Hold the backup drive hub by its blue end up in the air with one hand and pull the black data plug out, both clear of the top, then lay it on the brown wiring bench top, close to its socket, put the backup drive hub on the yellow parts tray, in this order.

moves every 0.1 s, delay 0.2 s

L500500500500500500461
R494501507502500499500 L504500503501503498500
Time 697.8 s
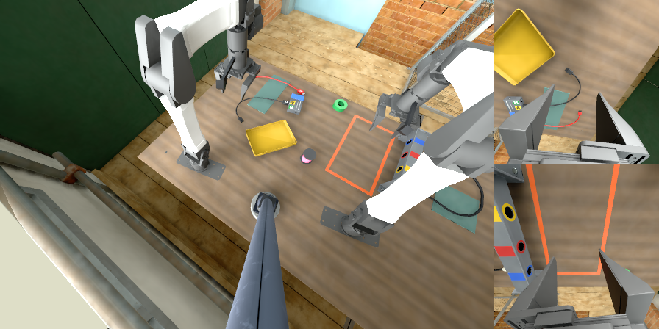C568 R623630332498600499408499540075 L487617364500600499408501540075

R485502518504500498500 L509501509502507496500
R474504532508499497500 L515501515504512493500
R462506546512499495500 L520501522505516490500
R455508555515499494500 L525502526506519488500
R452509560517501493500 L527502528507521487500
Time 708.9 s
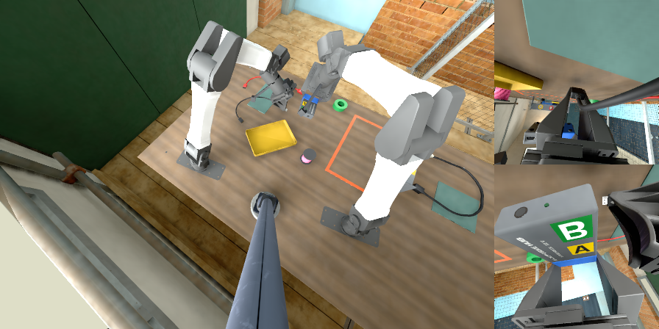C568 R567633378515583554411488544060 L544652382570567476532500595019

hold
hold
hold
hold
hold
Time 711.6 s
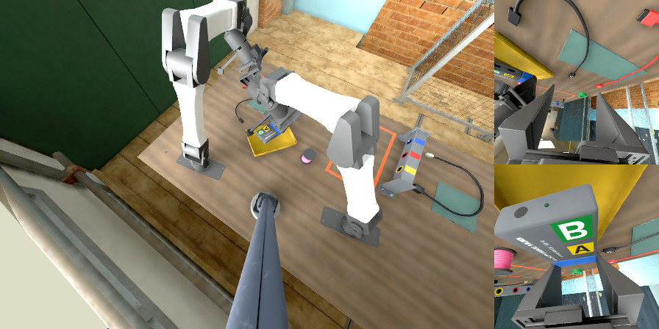C568 R535645351548582531446500584060 L509628395565574482524502597075

R496521511503503502500
R495534512502503502500
R498542509500504501500
R502542505498504499500
hold
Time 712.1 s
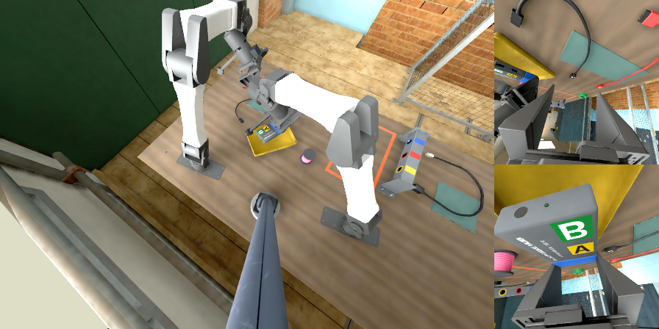C568 R534647353548582532447497585060 L509628395564574482525502597075

R502517502
R502513502
hold
R502513502500502500511
hold
hold
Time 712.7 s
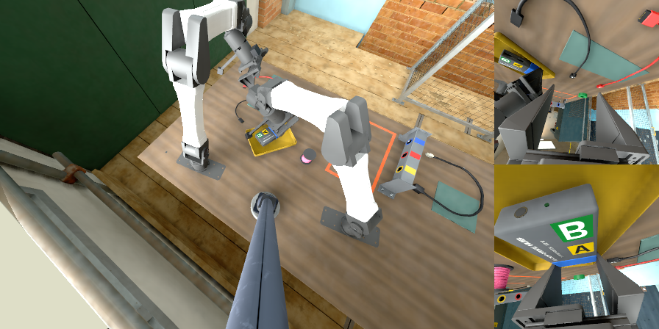C568 R535653353549582530448499586067 L509628395564574482525502597075

R502512501499502500500
R503499501
R504473502
R510448501499499500504
R520429500500494500500
R533424494499488499500
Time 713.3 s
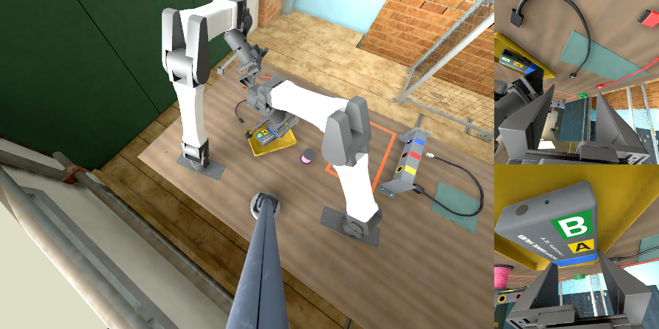C568 R535649354549582530449499586075 L509628395564574482525502597075

R543424488498483498500
R542432488499482498500
R531453490499485498500
hold
hold
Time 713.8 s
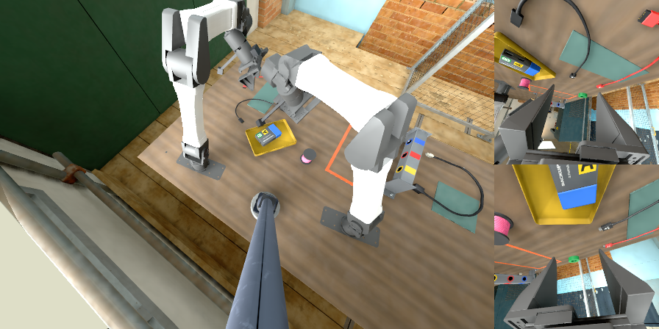C568 R546624352543582538438496579075 L509628395564574482525502597075

R502503499
R501502500499497499500
hold
hold
hold
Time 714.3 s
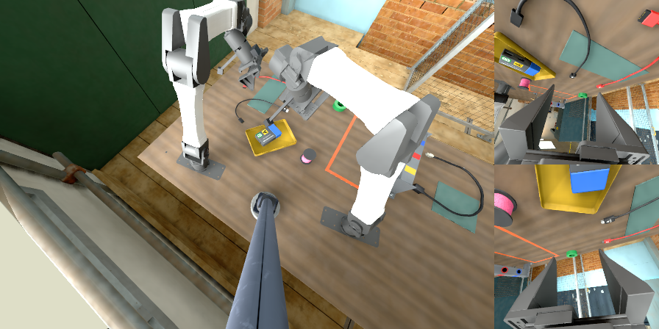C568 R547623352543582539434499575075 L509628395564574482525502597075

hold
hold
hold
hold
hold
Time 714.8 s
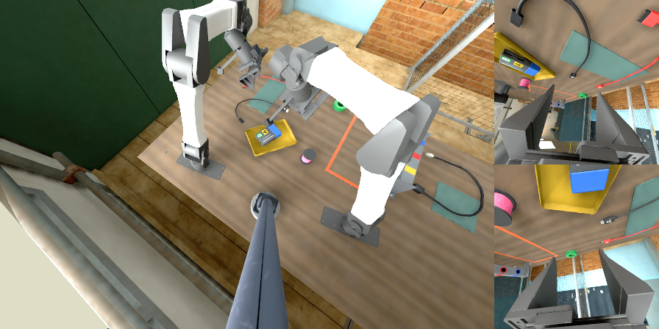C568 R547623352543582539434499575075 L509628395564574482525502597075

hold
hold
hold
hold
hold
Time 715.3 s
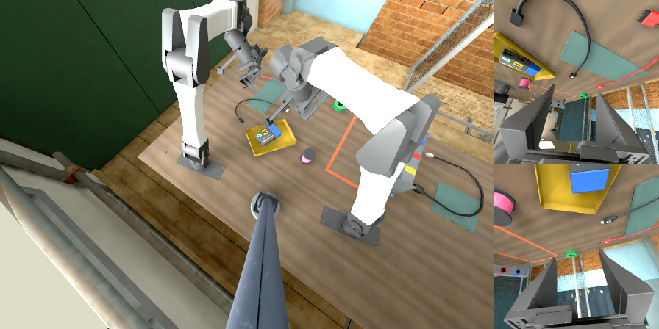C568 R547623352543582539434499575075 L509628395564574482525502597075

done
